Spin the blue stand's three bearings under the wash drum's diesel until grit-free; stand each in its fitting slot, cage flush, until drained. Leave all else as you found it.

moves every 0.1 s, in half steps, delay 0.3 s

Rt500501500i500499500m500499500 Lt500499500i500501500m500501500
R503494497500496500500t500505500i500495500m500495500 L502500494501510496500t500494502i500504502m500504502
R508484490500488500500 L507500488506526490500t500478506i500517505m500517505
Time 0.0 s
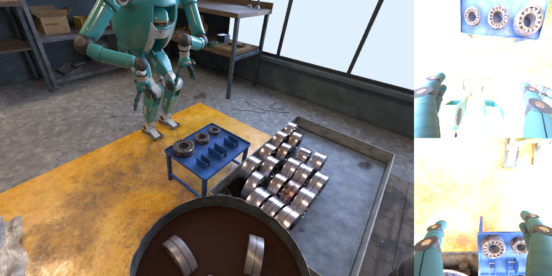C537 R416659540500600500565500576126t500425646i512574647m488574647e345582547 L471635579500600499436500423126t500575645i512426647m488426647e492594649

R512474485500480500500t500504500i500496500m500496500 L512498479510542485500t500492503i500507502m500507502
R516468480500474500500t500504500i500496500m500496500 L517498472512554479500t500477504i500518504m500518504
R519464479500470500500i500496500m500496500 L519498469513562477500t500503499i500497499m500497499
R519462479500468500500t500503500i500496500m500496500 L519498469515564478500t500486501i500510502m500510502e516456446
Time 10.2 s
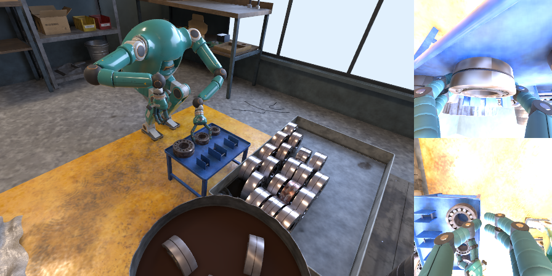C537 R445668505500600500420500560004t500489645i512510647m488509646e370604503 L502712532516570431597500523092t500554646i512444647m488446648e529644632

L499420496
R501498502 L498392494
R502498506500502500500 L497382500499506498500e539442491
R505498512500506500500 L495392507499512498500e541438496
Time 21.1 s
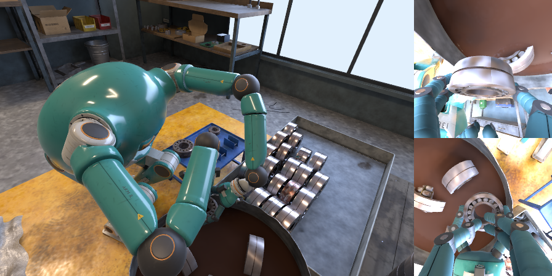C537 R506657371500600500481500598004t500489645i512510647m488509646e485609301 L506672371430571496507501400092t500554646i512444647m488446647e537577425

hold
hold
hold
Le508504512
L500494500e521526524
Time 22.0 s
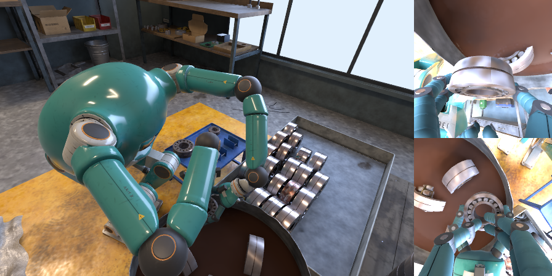C537 R506657372500600499481501598004t500489645i512510647m488509646e485609301 L506672371430571496507501400092t500554646i512444647m488446647e541581430

Le521560541
Lt500452491i500540495m500537495e514556535
Le513562536
Le513592548
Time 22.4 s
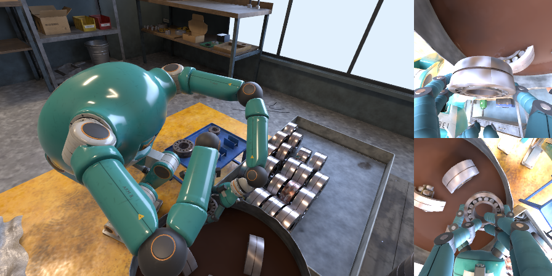C537 R506657372500600499481501598004t500489645i512510647m488509646e485609301 L506672372430571496507501400092t500554646i512444647m488446647e544590436

L504496501e504574537
L499488496498500501500e498574530
L500494500e493568524
Le491560516
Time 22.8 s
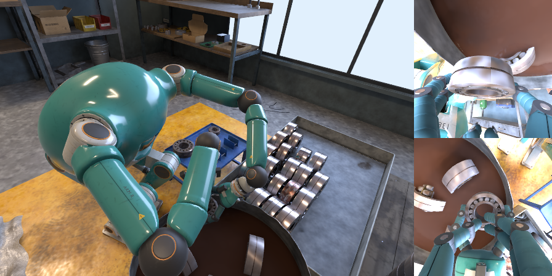C537 R506656371500600499481501598004t500489645i512510647m488509646e485609301 L506672371430571496506501400092t500554646i512444647m488446647e546602443

Le487560511
Le487546507
hold
hold
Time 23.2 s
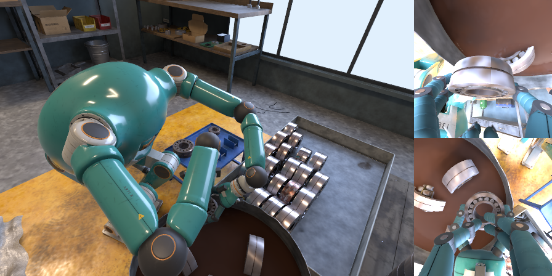C537 R506657371500600499481501598004t500489645i512510647m488509646e485609301 L506672371430571496507501400092t500554646i512444647m488446647e544617447

hold
R500498500 L504488499
R502496499 L506488500498498501500
hold
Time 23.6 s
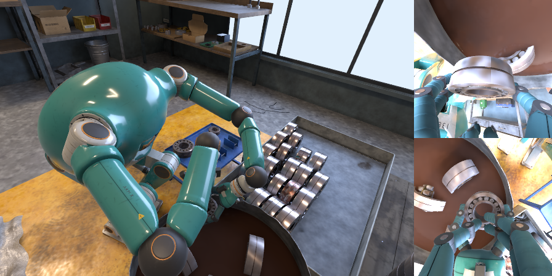C537 R506657371500600499481501598004t500489645i512510647m488509646e485609301 L506672371430571496507500400092t500554646i512444647m488446647e543620448

R500500500500502500500
hold
hold
hold
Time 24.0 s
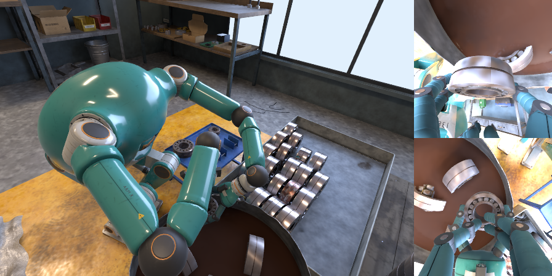C537 R506656371500600499482501598004t500489645i512510647m488509646e485609301 L507672371429571494508500400092t500554646i512444647m488446647e543620448

hold
R498498501 L500492500
hold
L501492502
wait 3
R503526497502500499500 L507516495
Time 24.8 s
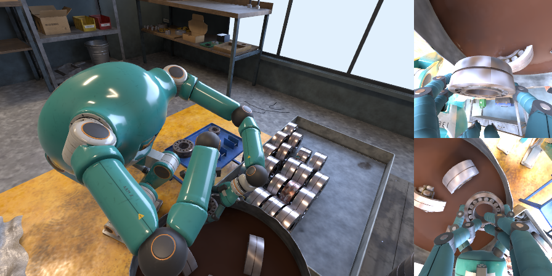C537 R506656371500600499482501598004t500489645i512510647m488509646e485609301 L506671371429571494508500400092t500554646i512444647m488446647e543620449

R508554493 L512544492502502499500
R506582492 L510570492
R503598497500498500500 L505580496500500500500
R500606500 L502588499
R500606500 L500588500
